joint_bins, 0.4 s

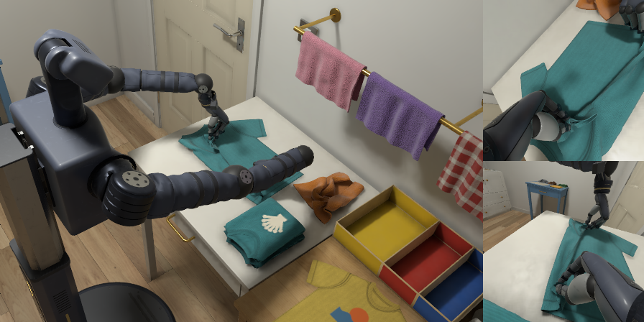R joints 66 5 -56 17 93 -93 -75, 574 -102 836, -44 -1 -90, 2 100 -2, 0, tips 15 38 124, 16 53 126, 7 45 63, -10 42 56, -22 42 51. L joints 62 32 -71 67 70 -68 15, 612 186 838, -38 0 -92, -87 33 36, 0, tips 14 -40 125, 22 -52 126, 4 -51 125, -12 -49 122, -28 -51 110. Torso joints 719. Base. Camera -255 -965 2095, 48 54 -69, 78 -62 6

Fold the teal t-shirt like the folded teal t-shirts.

116 146 129 174 124 143 142 56 125 97 137 123 162 138 128 127 134 128 127 131 129 126 133 127 125 129 119 129 132 121 95 126 162 137 129 102 132 128 110 130 128 114 128 129 115 128 128 128 128 128
